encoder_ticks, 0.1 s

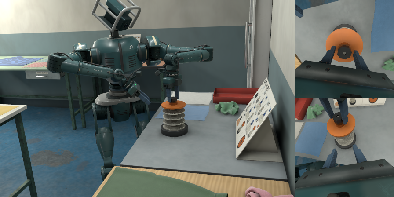R joints 100 26 -111 122 65 -30 33, 364 81 190, 15 69 -71, 98 -22 0, 50. L joints 84 56 -82 120 89 -94 -81, 390 214 189, 0 0 -100, -57 82 0, 56. Torso joints 397. Base. Camera 1885 -316 712, -92 24 -31, 27 96 -6
3183,2342,788,3432,2784,1706,2428,50,3001,2684,1119,3414,3056,976,1122,56,397,0,0,2048

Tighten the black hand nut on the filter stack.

3211,2344,795,3437,2826,1704,2415,50,3018,2679,1135,3410,3079,954,1124,56,382,0,0,2048
